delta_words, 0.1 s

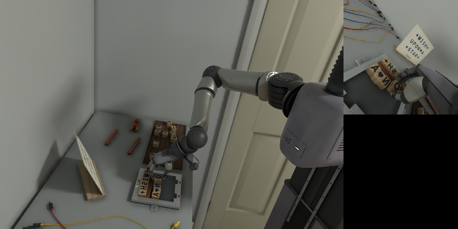R 44 649 726, -6 100 0, -100 -5 2, 21, tips 13 23 105, 20 56 105, 6 56 105, -8 36 47. Base. Camera 1495, 7 48 88, 99 -14 0

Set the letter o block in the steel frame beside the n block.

R down 14 near 2 tipaway 0 close 15t500509498i500496499m500495498r500500500 B500500500
